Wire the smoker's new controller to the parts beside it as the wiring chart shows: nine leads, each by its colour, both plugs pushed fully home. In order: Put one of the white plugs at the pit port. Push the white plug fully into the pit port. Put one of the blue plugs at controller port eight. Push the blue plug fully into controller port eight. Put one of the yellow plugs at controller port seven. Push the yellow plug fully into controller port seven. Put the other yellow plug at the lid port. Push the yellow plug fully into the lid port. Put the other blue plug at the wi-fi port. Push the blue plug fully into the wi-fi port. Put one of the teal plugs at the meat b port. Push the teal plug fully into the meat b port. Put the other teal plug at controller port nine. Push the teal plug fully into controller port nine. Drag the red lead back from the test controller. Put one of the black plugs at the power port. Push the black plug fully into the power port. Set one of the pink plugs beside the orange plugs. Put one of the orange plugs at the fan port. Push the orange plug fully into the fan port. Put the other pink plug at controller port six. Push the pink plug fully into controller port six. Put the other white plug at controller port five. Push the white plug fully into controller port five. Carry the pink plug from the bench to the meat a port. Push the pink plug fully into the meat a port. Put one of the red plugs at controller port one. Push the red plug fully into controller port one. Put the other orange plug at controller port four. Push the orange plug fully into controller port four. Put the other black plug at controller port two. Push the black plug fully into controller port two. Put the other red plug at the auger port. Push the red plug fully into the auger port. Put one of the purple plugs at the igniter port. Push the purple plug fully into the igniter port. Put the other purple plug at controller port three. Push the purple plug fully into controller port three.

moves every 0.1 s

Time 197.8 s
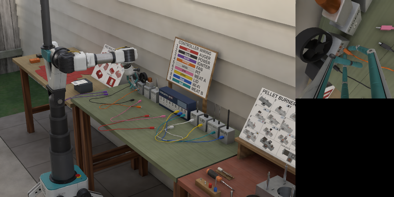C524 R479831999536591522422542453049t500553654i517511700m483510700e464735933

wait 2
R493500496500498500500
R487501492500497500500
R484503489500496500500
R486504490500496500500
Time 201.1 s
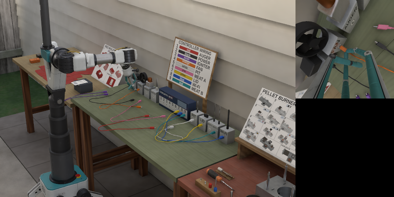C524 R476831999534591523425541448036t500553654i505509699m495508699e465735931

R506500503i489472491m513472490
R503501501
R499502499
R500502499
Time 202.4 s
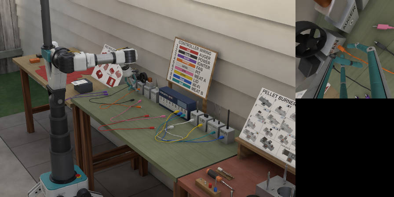C524 R476832999535591524425542449054t500553654i523504700m477504699e465735930

Ri495505500m504505500
Ri493503500m507502500
Rm505501500
Ri498501500m502501500
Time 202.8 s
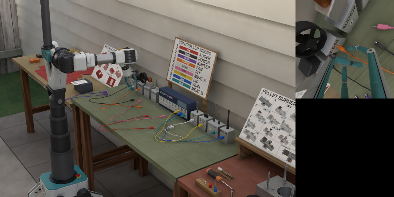C524 R476832999535591524425542449046t500553654i516508700m485508699e465735930

hold
hold
R496490498i499500500
R494481494e502485496
R495471483500502500500e506480486
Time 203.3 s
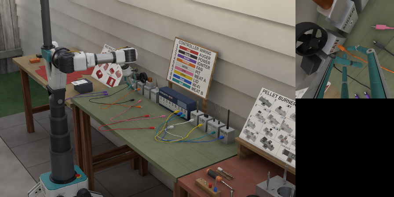C524 R475829999535591524425542449046t500553654i515508700m484508699e466734929

R499469470500504500500e509476476
R508475454499506500500e514481460
R516482442500507500500e515484449
R523491434499507500500
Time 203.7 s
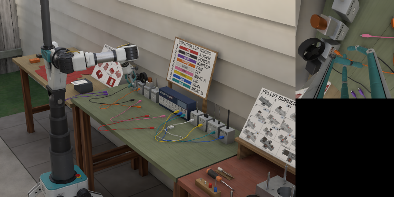C524 R478822999536591522422542454046t500553654i515508700m484508699e469726919

R526496431499507500500
R527498430499508500500
R527499430500508500500
R527500430500508500500
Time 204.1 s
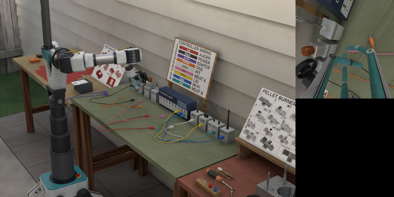C524 R487821992538591519419542460046t500553654i515508700m484508699e473725899

R527500430500508500500e500497436
R527500431499508500500e496495436
R527499431499508500500e493496437
R527500431499508500500e490501436
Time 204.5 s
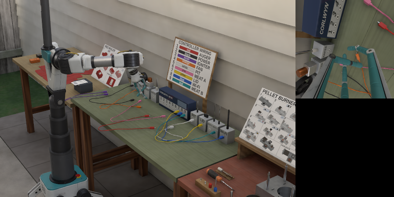C524 R496822970539591516416542467046t500553654i515508700m484508699e473724879

R527499431499508500500e487501437
R527500430499508500500e484503438
R527499431500508500500e481504440
R527497431500508500500e478504441
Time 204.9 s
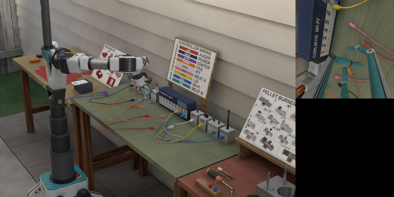C524 R506822949540591512413542474046t500553654i515508700m484508699e468724859

R526498434500507500500
R525502446499506500500
R524508460
R520513477
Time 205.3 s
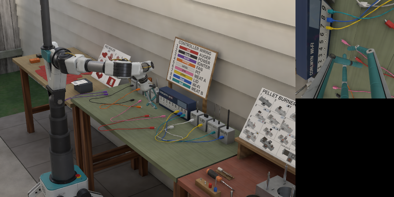C524 R514823932541591510412542479046t500553654i515508700m484508699e463726845

R515514489
R508510497500500499500
hold
hold
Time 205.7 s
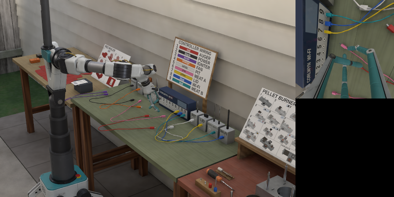C524 R517827930541591509412542480046t500553654i515508700m484508699e462727845

hold
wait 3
R505500504
R512504507500501500500
R518514509
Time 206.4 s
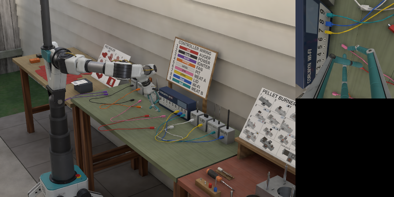C524 R519827931541591509412542480046t500553654i515508700m484508699e463728846

R519524509e510508520
R515529507
R509528504
R503522502
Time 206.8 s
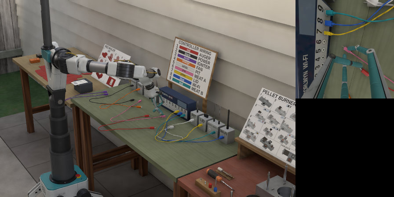C524 R524835933541591509411542480046t500553654i515508700m484508699e466730852

R500515501
hold
hold
hold
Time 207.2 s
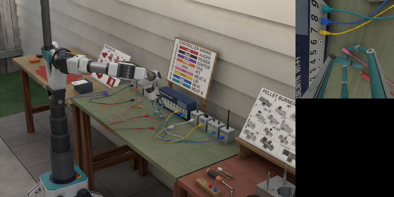C524 R524839933541591509411542480046t500553654i515508700m484508699e466732853

hold
Ri494497501m506497501
hold
Ri493496500m507497500
Ri492495499m508496499
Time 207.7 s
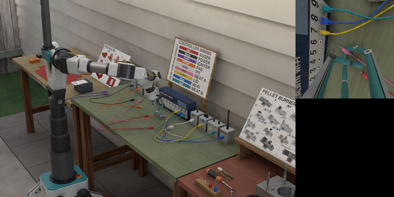C524 R524840933541591509412542480040t500553654i511506701m488506701e466732853

Ri490495497m510496498
Ri487496496m511496498
Ri485498496m514497496
Ri484500495m515499495
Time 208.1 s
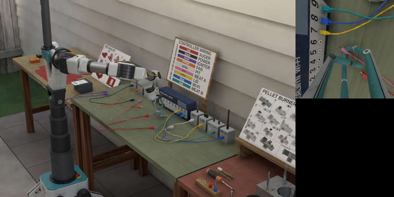C524 R524840933541591509412542480037t500553654i510503701m489504702e466732853

Ri483501495m516501495
hold
hold
hold
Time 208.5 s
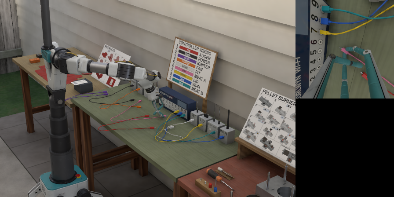C524 R524839933541591509412542480037t500553654i509505701m489505702e466732853

hold
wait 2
R501494500500496500500
R504488500500491500500
R511481501500485500500
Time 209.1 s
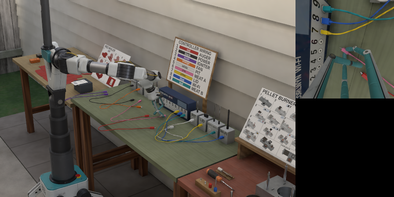C524 R525839933541591510412542477038t500553654i509505701m489506702e466731852

R518477502501481500500
R525478503501478500500
R529482504501478500500
R527488505500481500500
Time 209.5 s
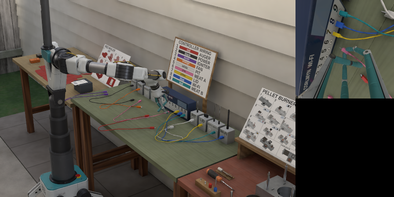C524 R531832934537591519419542460038t500553654i509505701m489506702e465731849

R521493506501485499500
R512497505
R505498504
R501498502
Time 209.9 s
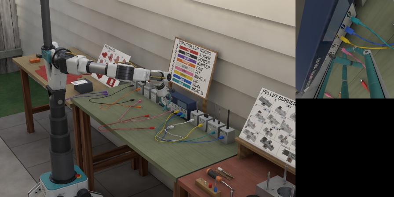C524 R537831936535591524425542450038t500553654i509505701m489506702e465732850

hold
hold
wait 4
R497499500499500500500
hold
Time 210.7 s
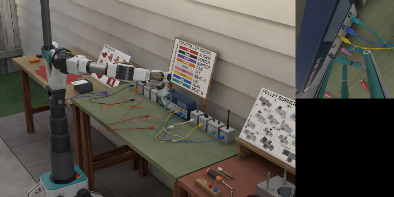C524 R537831936535590524425543450038t500553654i509505701m489506702e465732850

hold
hold
R500498502500502500500
R501498503500503500500
R503497505500503500500
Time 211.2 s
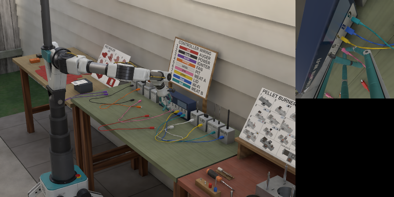C524 R537831937535591523424542450038t500553654i509505701m489506702e465732851

R505498505e504498509
R506497506e504499509
R508497507
R508497507
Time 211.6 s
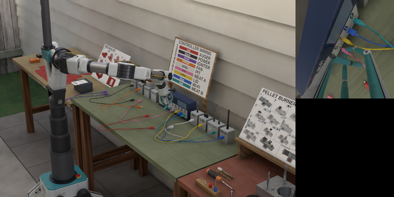C524 R539831938535591523423542452038t500553654i509505701m489506702e467731853

R508496507
R507496506
R506496506
hold
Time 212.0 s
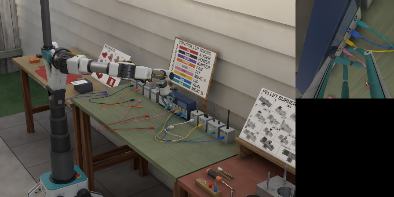C524 R542830940535591523423542451041t500553654i509509701m489510702e467732856

hold
R500498501
R498499500
R498500500
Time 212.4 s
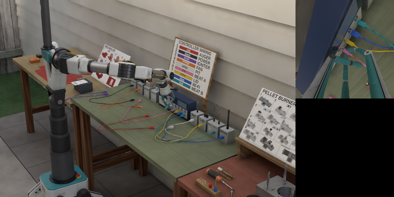C524 R542830940535591523423542451042t500553654i509510702m489511702e468732856

hold
hold
hold
Ri505503500m497502500
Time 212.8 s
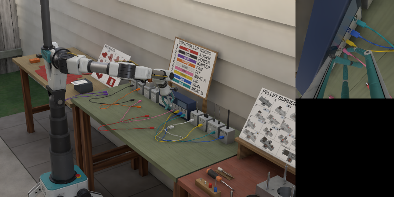C524 R542831940535591523423542452041t500553654i509509702m489510702e467732855

Ri507504500m496503500
Rm494503500
Ri504502500m496501500
Ri501499499m499499499
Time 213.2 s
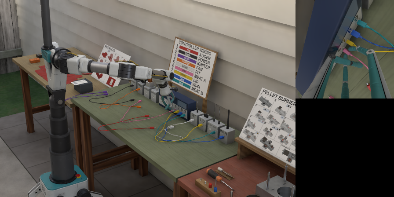C524 R542831940536591523423542452050t500553654i516513702m483513702e467732856

Ri501498499m500498499
R498498500i501498499m500498499
Ri501498499m499499499
Rm499499499
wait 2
R492499497500499500500
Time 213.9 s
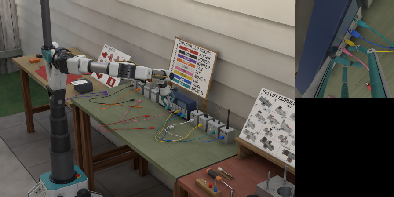C524 R542831940536591523423542452048t500553654i516510700m483510700e467732855

R486501493500498500500
R483502491
R484503491500497500500
R489502495
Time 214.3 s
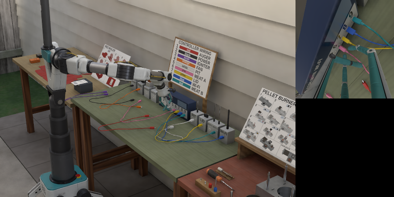C524 R537832937535591524425542450049t500553654i517510700m483510700e466732852

hold
hold
hold
hold
Ri486492498m514492498
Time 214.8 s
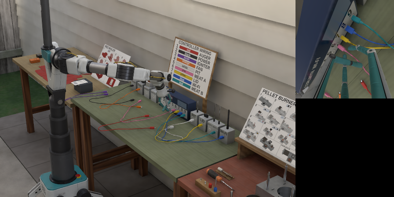C524 R537832937535591524425542449048t500553654i517510700m483510700e465732851

hold
hold
Ri493496499m507496499
Ri490495497m511494497
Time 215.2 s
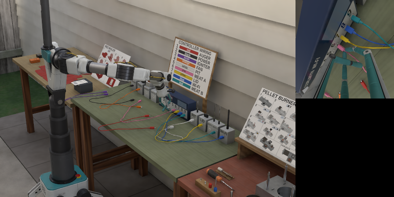C524 R536832937535591524425542449033t500553654i507504700m493504700e465732850

Ri486493495m515493494
Ri482492493m518492492
Ri479491491m521492490
Ri477492489m522493490
hold
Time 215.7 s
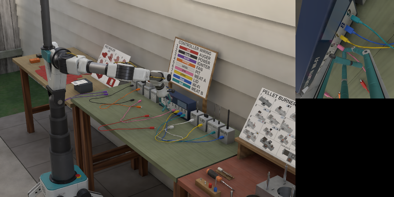C524 R536832936534591524425542449029t500553654i504501698m495501698e465732850

hold
Ri497502499m503502499
Ri496503499m505503499
R502498503i494504498m507503499
R503498504i492502497m509502498
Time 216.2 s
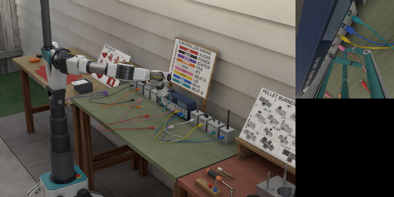C524 R537832937535591524425542449031t500553654i505504699m495504699e465732851

R504497504i490500496m511499497
R506497505i487496495m512495495
R507497506
R508497507
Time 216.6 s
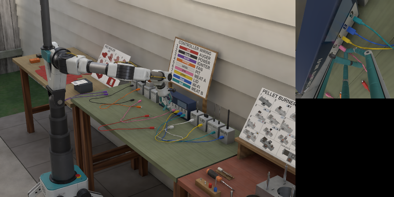C524 R538831937534591524425542449036t500553654i505508699m495508699e466732852

R507498507i497491499m503491498
Ri495483497m505483496
R505499505i492475494m507476493
R504499504i490473493m512472491
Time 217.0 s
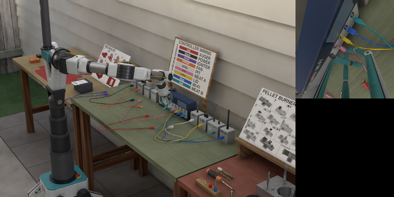C524 R538831938533591523424541449035t500553654i505507699m494507699e467732853

R501500503501500498500i489473491m512472490
R498501501i487473489m513474489
R497500501
hold
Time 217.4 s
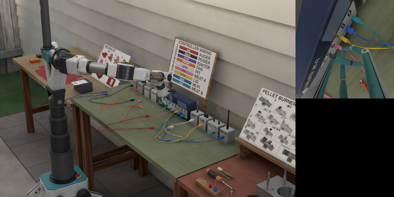C524 R537833936534591523425541449036t500553654i506492697m493492697e466733852

hold
hold
hold
Ri515509502m485509502
Rm486508502
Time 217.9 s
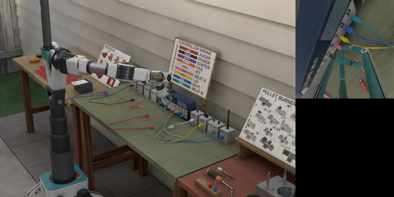C524 R537833936534591523425541449037t500553654i506492697m493492696e466732851

Ri515508502m485508502
Ri511508502m490508502
R498499499i500507501m500507502
Ri495506500m505507501
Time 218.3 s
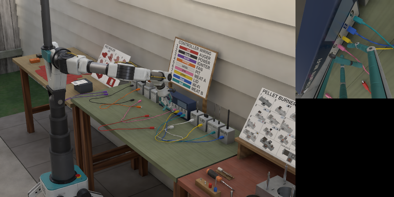C524 R538832938535591524425542449053t500553654i523503699m477503699e466732852

Ri491505500
Ri495502500m504502500
Ri498501500m502501500
Rm502501500
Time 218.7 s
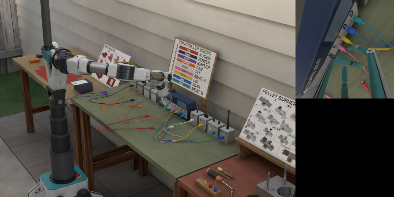C524 R538832937535591524425542449046t500553654i515508699m484508699e466732852

Rm501501500
Ri500501500
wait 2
R496490498
R493482495500501500500
R490473486
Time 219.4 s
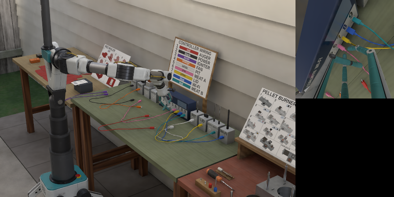C524 R537830936535591524425542449046t500553654i515509699m485508699e465732850

R487470475500502500500e486489472
R487475460500503500500e480492463
R487482448500503500500e473497455
R488491439500503500500e469503452
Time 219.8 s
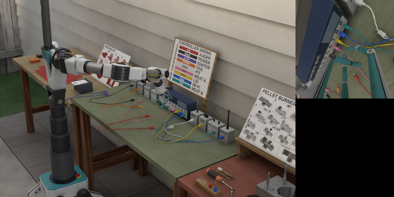C524 R534822924536590523424543452046t500553654i515509699m485508699e460729840

R489496435500503500500e466506452
R489499433499503500500
R489501433499503500500
R490504435499503500500
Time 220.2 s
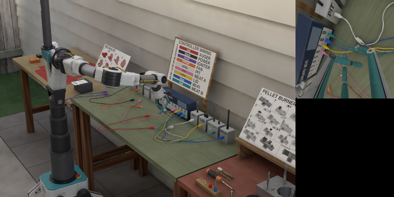C524 R531822903537591521422543454046t500553654i515509699m485508699e449731825

R491508439500503500500
R496515451500503500500
R501521466500503500500
R505522483
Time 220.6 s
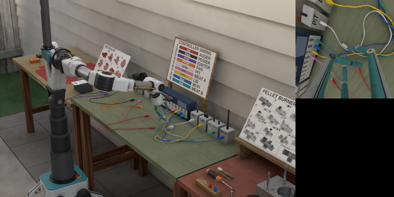C524 R530828888537591520421543457046t500553654i515509699m485508699e440733817

R506519495
R504511500
R501505501
hold
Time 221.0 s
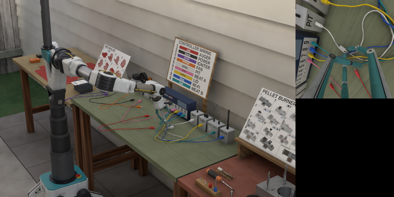C524 R532832887537591520420542457046t500553654i515509699m485508699e441734818

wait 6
R499498501
hold
hold
R512498503500501500500
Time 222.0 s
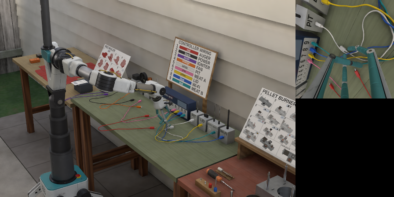C524 R532832887537591520420542457046t500553654i515509699m485508699e442734818

R526500506
R535503509500502500500
R536508509e526500527
R525511507e520501522
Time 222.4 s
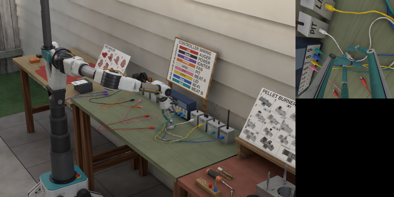C524 R543834890537591519419542458046t500553654i515509699m485508699e448734824

R513513504
R504512502
R499509503
R495505507
